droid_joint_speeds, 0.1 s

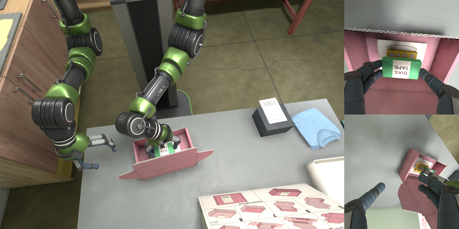R joints 2 -2 111 -7 -83 -122, 504 -192 180, 8 44 -89, -59 75 31, 70, tips 0 -44 145, 12 43 146, -12 43 147. L joints -37 14 75 -35 -112 -50, 477 11 84, 12 2 -99, -12 99 1, 74, tips 0 45 145, 12 -46 146, -12 -46 146. Torso joints 757. Base. Camera 709 51 819, -46 1 -89, 12 99 -5

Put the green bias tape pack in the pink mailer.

[0.01, 0.00, 0.00, 0.01, 0.00, -0.01, 0.44, 0.000, 0.000, 0.000, 0.000, 0.000, 0.000, 0.000, 0.000, 0.000, -0.01, 0.05, -0.26, 0.04, 0.16, 0.12, 0.53, 0.000, 0.000, 0.000, 0.000, 0.000, 0.000, 0.000, 0.000, 0.000, 0.000, 0.000, 0.000, 0.00]
